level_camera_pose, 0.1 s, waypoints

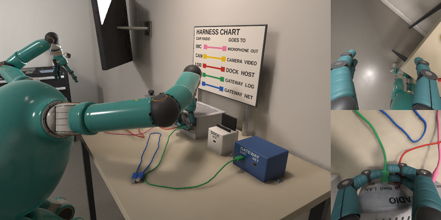R 73 389 929, -13 99 4, -57 -11 81, 9, tips 0 -16 129, 12 9 129, -12 12 131. L -579 267 1388, 12 97 23, 89 0 -46, 126, tips 0 75 145, 12 -74 147, -12 -74 147. Base. Camera 432, 0 31 95, 100 0 0
R518597482487599504443489581009t500500500i500500500m500500500 L355567597512597523589500454126t500500500i500500500m500500500 B500500500

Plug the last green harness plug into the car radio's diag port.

R520598483487599504443489581000t500509496i500495498m500491496
